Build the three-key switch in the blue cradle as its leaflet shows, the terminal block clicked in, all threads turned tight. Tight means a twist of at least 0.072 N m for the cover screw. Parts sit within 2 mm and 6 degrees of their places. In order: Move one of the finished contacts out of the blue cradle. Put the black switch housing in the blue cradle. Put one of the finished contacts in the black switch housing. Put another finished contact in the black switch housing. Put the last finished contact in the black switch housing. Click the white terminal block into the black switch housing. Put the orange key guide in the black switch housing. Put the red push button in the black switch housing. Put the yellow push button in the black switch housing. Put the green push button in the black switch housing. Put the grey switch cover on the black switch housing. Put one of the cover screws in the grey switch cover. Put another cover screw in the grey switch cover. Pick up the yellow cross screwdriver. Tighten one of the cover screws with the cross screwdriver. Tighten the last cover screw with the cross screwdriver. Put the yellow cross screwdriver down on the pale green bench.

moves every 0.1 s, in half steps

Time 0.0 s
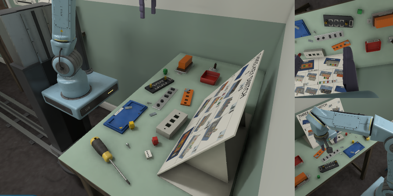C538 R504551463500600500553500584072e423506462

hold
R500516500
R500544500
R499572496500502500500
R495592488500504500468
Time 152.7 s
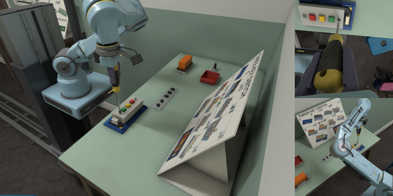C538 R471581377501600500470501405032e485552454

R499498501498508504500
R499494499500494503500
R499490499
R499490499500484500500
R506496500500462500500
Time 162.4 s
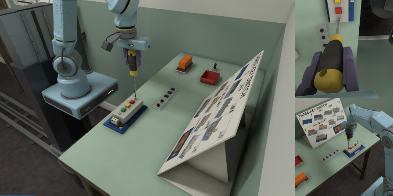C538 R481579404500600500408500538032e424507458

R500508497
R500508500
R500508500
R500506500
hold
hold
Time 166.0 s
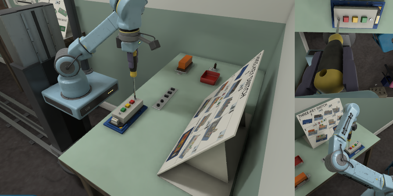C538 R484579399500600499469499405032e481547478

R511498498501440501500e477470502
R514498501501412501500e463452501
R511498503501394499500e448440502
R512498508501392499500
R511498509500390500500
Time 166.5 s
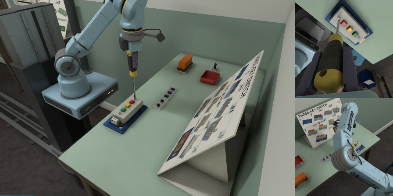C538 R487579399500600500550500414032e469534478

R511498512500388500500
R505498514500390500500
R506500513501390501500e436450483
R502498514501390501500e439456480
R498500515500392500500e435458476
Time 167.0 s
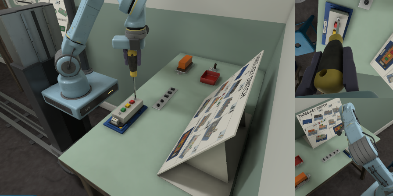C538 R489579402500600500600500491032e451518474

R494500517500390500500e433462471
R492498512500390500500e438468470
R490498509500392500500e445472469
R485498508500388500500e448476469
R486500505500392500500
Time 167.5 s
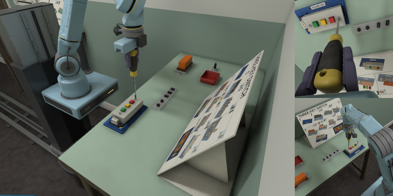C538 R486579406500600500548499588032e435510466

R486500502500394500500
R486500499500394500500
R485500498500396500500
R486500494500398500500
R489498491500402500500e492498491
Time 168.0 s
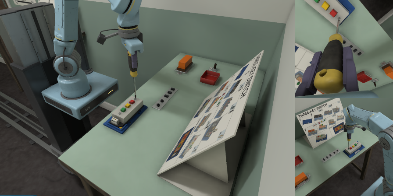C538 R483579406500600500453500588032e426507459

R491500490500404500500
R495502491500416500500
R495502491500436500500
R499504496500462500500
R499508499500486500500
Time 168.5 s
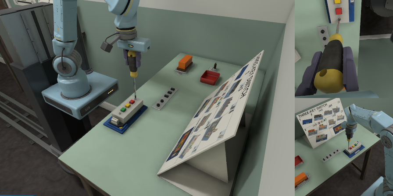C538 R481579403500600500408500540032e425507458

R500510500
R501508501
R500506500
R501506499500500500500
hold
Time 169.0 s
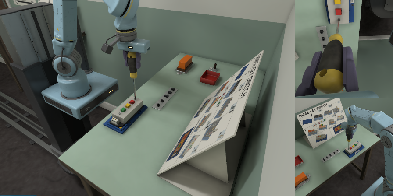C538 R481580403500600500408500538032e425507457

hold
R503506503500524500500
R503506506500550500500
R504506510499574499500
R508506512499592499500
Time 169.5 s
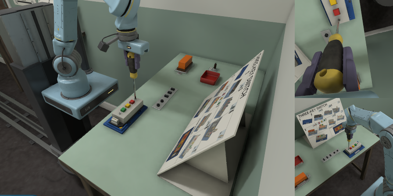C538 R481580404500600501420500560032e425507458

R511506509500600500500e522506518
R514506506500602500500
R518506505499604501500
R517506501500608500500
R516506499499610499500e537514526
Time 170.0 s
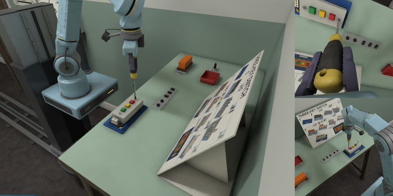C538 R485581406500600501512499599032e431509463

R514506495499612499500e545518532
R517506495497616500500e554522532
R515506492497614500500e558526534
R509506486499614499500e564534534
R508506485499616499500
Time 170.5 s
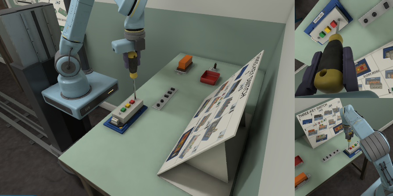C538 R488581404501600501592499538032e445515471

R506506483499616501500
R502506482499616501500e575552529
R496506484497616500500e577558528
R495506488496616501500e574562525
R494506487497614503500e571564516
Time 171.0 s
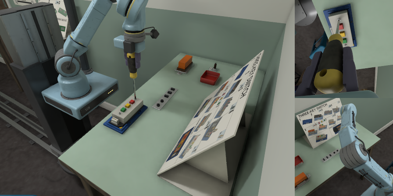C538 R488581400501600500578500437032e463528478

R489506488499614501500e570568509
R485506492497614500500e566570507
R485506498496616501500e564574504
R486506499497606503500e555568498
R490506498500582503500
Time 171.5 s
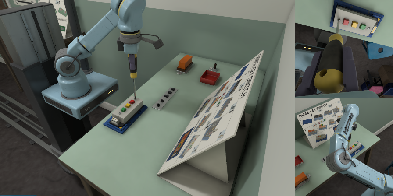C538 R485581398501600500485500401032e479545478

R492504500499552501500
R497500500499516501500
R500494500499494501500
R500490500
R501490501499488501500
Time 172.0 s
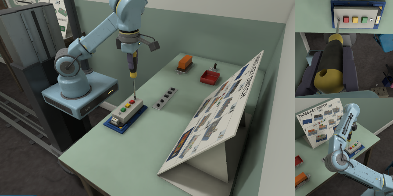C538 R484580398500600500468500405032e481547478

R504494499500468500500
R508498500500440500500
R511498503500412500500
R517498504501396501500e449442500
R515498505501390501500e444440495
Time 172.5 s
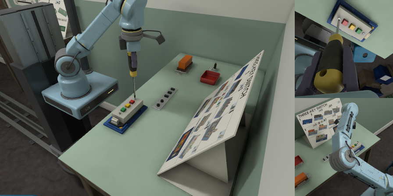C538 R487579399500600499531500405032e472536479

R510500508501390499500e438440494
R508498512501390499500
R508498512501388501500
R504498516500390500500
R502500517500392500500e433456480
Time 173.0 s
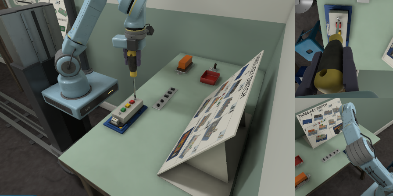C538 R489579402500600500598500480032e453520475

R498500515500390500500e437462476
R494500514500388500500e439464472
R490498512500390500500
R488498511500392500500
R491500508500390503500
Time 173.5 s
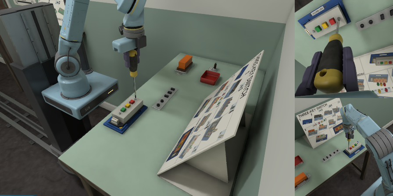C538 R487579406500600500565499576032e436511467

R486498505500392500500
R487500504500392500500e464488479
R483498499500396500500e475492485
R487500498500398500500
R486500494500400500500
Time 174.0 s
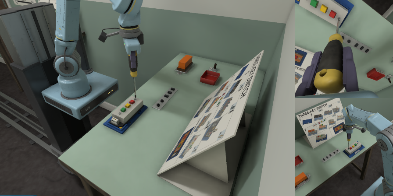C538 R483579406500600500470500596032e427507461

R489500491500402500500
R491500490500404500500
R492500491500418500500
R496502493500436500500
R499506496500462500500
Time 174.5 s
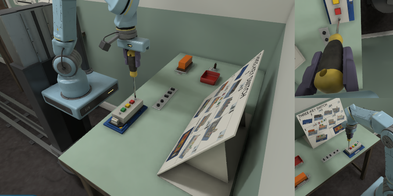C538 R481579404500600500410500544032e424507457

R499508499500486500500
R500508500
R500508500
R500506500500500500500
hold
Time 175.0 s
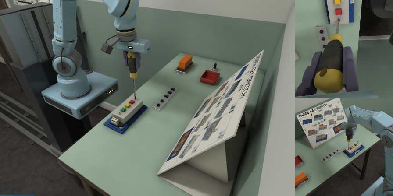C538 R481581404500600500408500538032e424507457

hold
R504506502501524501500
R504506507500550500500e512504510
R505506509500574500500
R508506509500592500500
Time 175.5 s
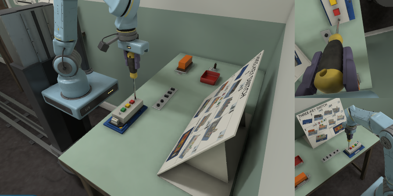C538 R481581405500600500425500566032e425507459

R512506508500600500500
R515506508499602501500
R514506506499606499500e526508520
R515506502499608499500
R516506499499610499500
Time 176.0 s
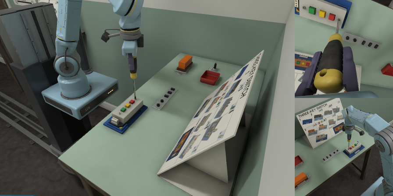C538 R485581406500600500512500599032e431509463

R516506496499612499500e546516526
R513506494499600499500
R513506494499570501500
R507506493500550500500
R504506496499540499500
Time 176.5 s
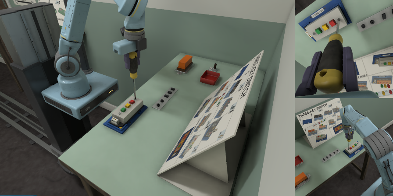C538 R488581405500600501575500566032e440512468

R503506494499538499500
R503506494499538499500
R503506492499554499500e534520520
R505506490497584500500
R505506485499606501500
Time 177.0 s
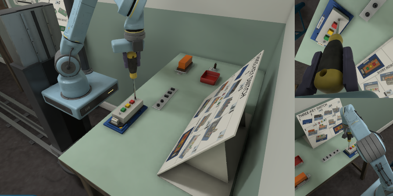C538 R488581404501600501596499526032e448517473

R502506482499614501500e575550529
R496506484497614500500e577558528
R495506488496614501500e574562525
R491506490496616501500e573566517
R488506487499616501500e570568509
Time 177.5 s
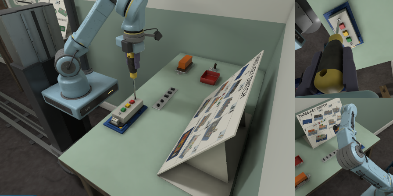C538 R488581400501600500562500422032e467531478

R489506491499600501500
R490506495499570501500
R494506500497548503500
R493506498499540501500
R493506498499538501500
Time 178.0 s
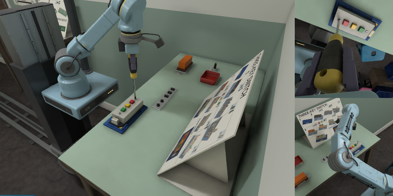C538 R485581398501600500503500400032e476541478

R493506498499538501500
R497506500498542504500
R496506501498550504500
R493504501499542501500
R497500500499514501500
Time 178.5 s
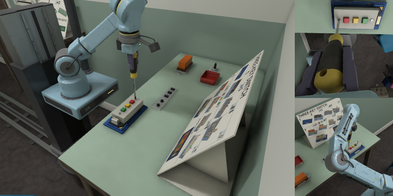C538 R484581398501600500466500406032e481547478

R500494500499494501500
R499490501
R499490499500488500500
R504494499500468500500
R508498500500440500500e476470503
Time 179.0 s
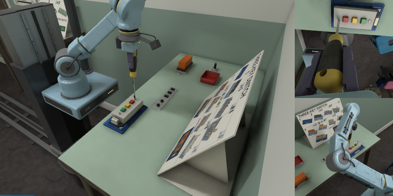C538 R484579398500600500479500402032e478544478

R511500503500412500500
R517500504501396501500
R517498506501390501500
R512498510500392500500e439440493
R507498510501390499500e437442490
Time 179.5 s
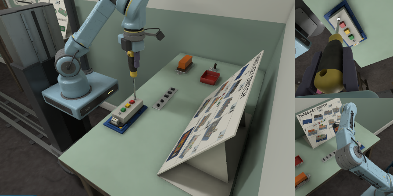C538 R488579400500600500567500426032e464529478

R505498514500390500500e436446483
R506500513501390501500e432450478
R504498516501390501500e432454473
R497498514500390500500e432458473
R492500515500390500500e435462473
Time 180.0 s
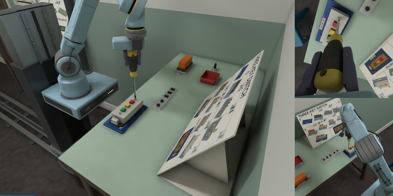C538 R489579404500600500597500523032e446515472

R491500514500390500500e440468470
R490498509500390500500e446474471
R487498509500392500500e452480471
R488500505501392501500
R487500501501392501500
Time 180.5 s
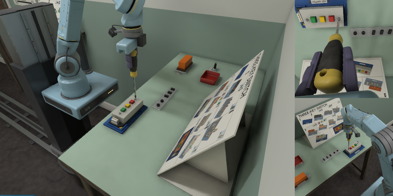C538 R486579406500600500529500596032e432509464

R486500499500396500500
R486498499500398500500
R487498495500400500500
R489500491500402500500e489498491
R489500491500406500500
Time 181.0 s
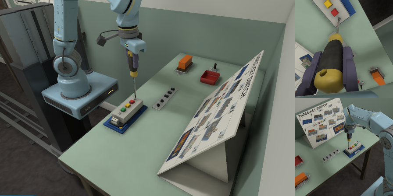C538 R482579405500600500437500578032e425507459

R493502493500418500500
R495504491500436500500
R499506496500462500500
R500506500500486500500
R500508500
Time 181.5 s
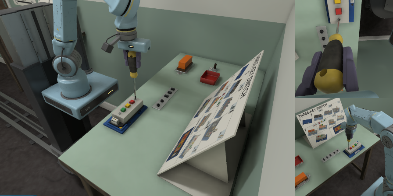C538 R481580404500600500408500538032e424507457

R500508500
R500506500
R500506497503500500500
hold
R501506499
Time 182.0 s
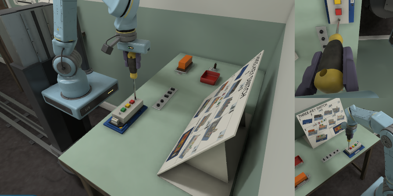C538 R481581403500600501408500538032e425507457

R503506503499502501500
R501506501500520500500
R503506506500544500500
R505506509500568500500
R508506509500588500500e512502516
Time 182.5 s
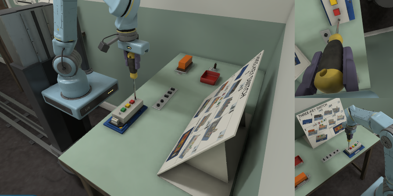C538 R482581405500600500423500564032e425507458

R511506509500598500500
R515506508499602501500
R515506508497604500500
R514506503499608499500e527508521
R516506499499610499500e537512526
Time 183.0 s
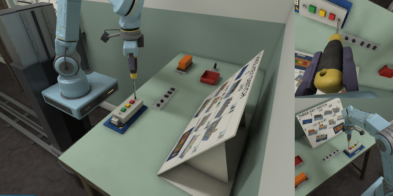C538 R485581406500600501508499600032e430508463

R517506495500612500500e544516528
R513506494499612499500e548520529
R512506489499614499500
R513506488499616501500
R511506485499616501500e569538534
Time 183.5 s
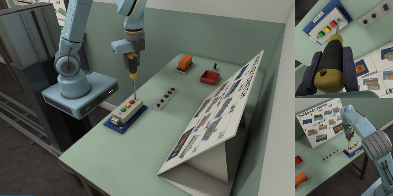C538 R488581404501600501591499542032e443514470

R503506486497614500500e572544537
R501506486497616500500
R498506483499616501500
R495506486499616501500
R492506485499616501500e577566519
